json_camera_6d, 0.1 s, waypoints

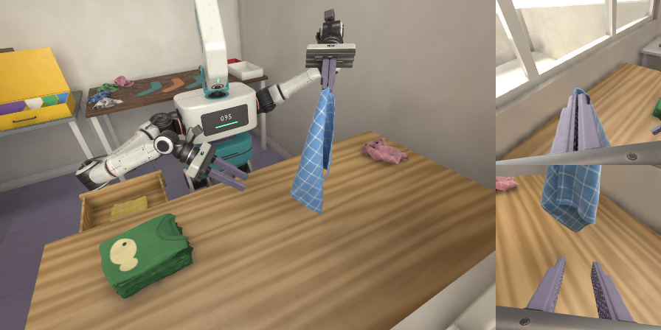R -17 52 764, 87 46 17, -16 59 -79, 40. L 203 -193 618, -22 84 -50, -96 -10 24, 2. Base. Camera 1450, -6 -81 -59
{"right": {"position": [-0.017, 0.052, 0.764], "rotation": [0.467, -0.661, -0.587, -0.160, 0.589, -0.792], "gripper": 0.040}, "left": {"position": [0.203, -0.193, 0.618], "rotation": [-0.154, -0.537, -0.829, -0.964, -0.102, 0.245], "gripper": 0.002}, "base": [0.000, 0.000, 0.000]}

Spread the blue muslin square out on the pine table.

{"right": {"position": [-0.006, 0.050, 0.768], "rotation": [0.468, -0.664, -0.582, -0.152, 0.589, -0.794], "gripper": 0.040}, "left": {"position": [0.203, -0.193, 0.615], "rotation": [-0.080, -0.535, -0.841, -0.996, 0.020, 0.083], "gripper": 0.000}, "base": [0.000, 0.000, 0.000]}
